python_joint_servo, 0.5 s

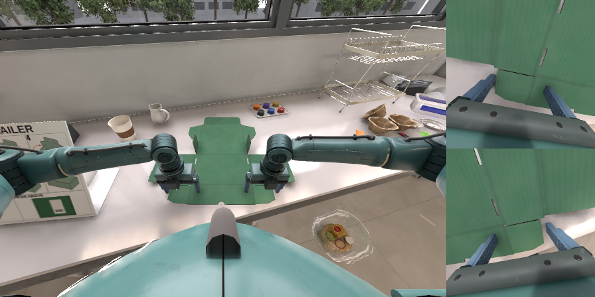R joints 78 42 -99 116 74 -77 76, 375 -139 844, 1 3 -100, 0 -100 -3, 100. L joints 69 44 -89 116 71 -83 73, 374 145 844, 0 -3 -100, 0 -100 3, 100. Torso joints 396. Base. Head 0 46. Camera 107 -1 1325, 70 0 -72, 0 -100 0
right.servo_j([1.355, 0.738, -1.732, 2.025, 1.288, -1.345, 1.328])
right.gripper.move(0.100)
left.servo_j([1.198, 0.768, -1.549, 2.027, 1.239, -1.454, 1.271])
left.gripper.move(0.100)
torso.move(0.396)
base.move(0.000, 0.000, 0.000)
head.move(0.001, 0.800)

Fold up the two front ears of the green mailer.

right.servo_j([1.338, 0.720, -1.733, 2.014, 1.278, -1.320, 1.337])
left.servo_j([1.218, 0.751, -1.518, 2.043, 1.281, -1.472, 1.290])
torso.move(0.394)
